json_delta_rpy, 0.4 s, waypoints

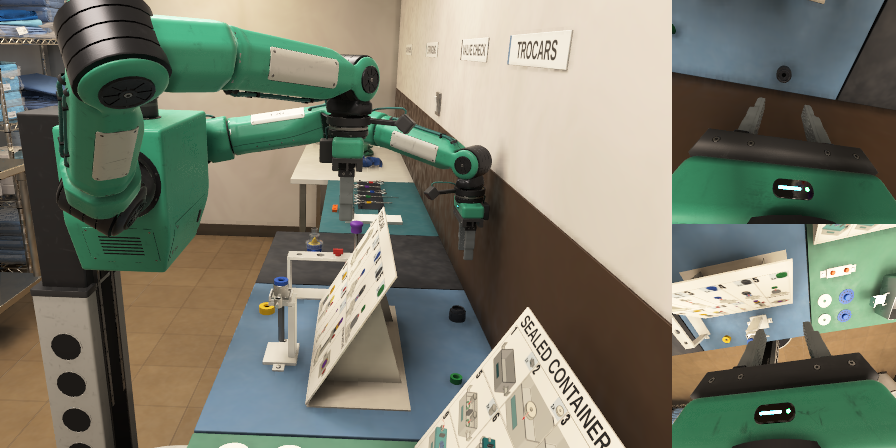R 487 -261 372, 0 -1 -100, 0 -100 1, 55. L 771 73 181, 4 0 -100, 0 100 0, 55. Base. Camera 487 -1124 623, -2 95 -31, 100 3 2

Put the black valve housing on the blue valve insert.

{"right": {"position": {"x": -0.4, "y": 0.1, "z": 0.3}, "rotation": {"roll": -0.1, "pitch": -0.1, "yaw": 0.0}}, "left": {"position": {"x": -3.8, "y": -1.4, "z": -163.8}, "rotation": {"roll": 0.3, "pitch": 0.0, "yaw": 0.0}}, "base": {"forward": -0.1, "left": -0.1, "turn_left": 0.0}}
